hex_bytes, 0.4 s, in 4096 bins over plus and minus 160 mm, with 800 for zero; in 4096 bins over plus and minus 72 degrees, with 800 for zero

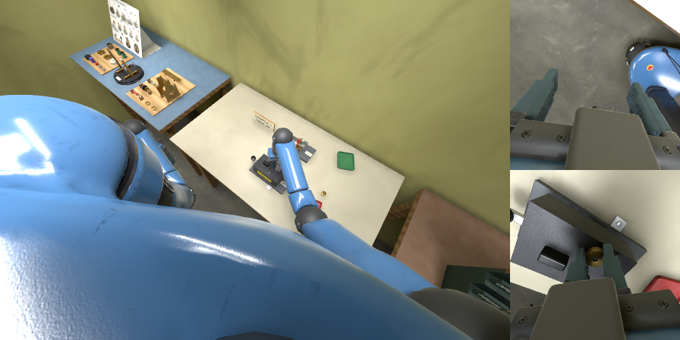R 107 760 395, 0 100 -1, 100 0 6, 22. L -451 732 413, 0 100 0, 93 0 -37, 94. Base. Camera 855, 0 90 43, 100 0 0

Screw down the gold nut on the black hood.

7FE805800804808C36FEB800800800800800800000800800800
